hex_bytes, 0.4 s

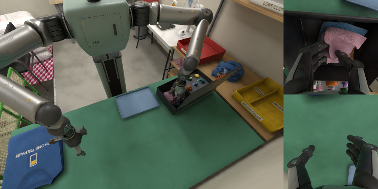R -311 692 190, 0 100 0, -36 -1 93, 88, tips 0 -54 145, 23 51 147, 0 52 147, -23 52 147. L 248 762 539, 0 100 1, -50 -1 86, 18, tips 0 20 144, 23 -14 147, 0 -15 146, -23 -17 146. Base. Camera 820, 0 81 59, 100 0 0

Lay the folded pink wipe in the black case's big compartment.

8008008008008008004D7800800800800800800800800800800800800800800800800800800F5D8007CB80080084380280084C801800839800800800800
